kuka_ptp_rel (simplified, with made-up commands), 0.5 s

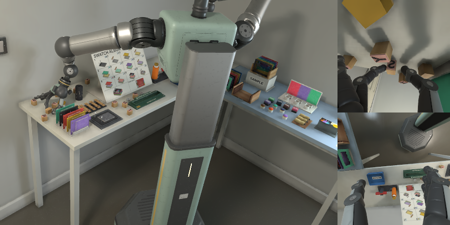R joints 137 45 -126 131 -69 23 51, 409 -219 365, 0 0 -100, -50 86 0, 126, tips 0 -75 145, 23 74 147, 0 74 147, -23 74 147. L joints 46 62 -77 74 -80 -37 143, 367 602 24, -24 48 -85, -81 -58 -10, 32, tips 0 26 145, 23 -102 129, 0 -24 146, -23 -101 130. Torso joints 856. Base. Camera -1231 642 1074, 77 -35 -54, -32 -94 15

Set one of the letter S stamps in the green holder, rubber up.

R: PTP_REL {A1 0.18, A2 0.06, A3 0.12, A4 0.24, A5 -0.06, A6 0.10, A7 0.20}
L: PTP_REL {A1 11.71, A2 -7.93, A3 -21.49, A4 -6.49, A5 -1.83, A6 5.77, A7 7.59}
L: GRIP(31.8)
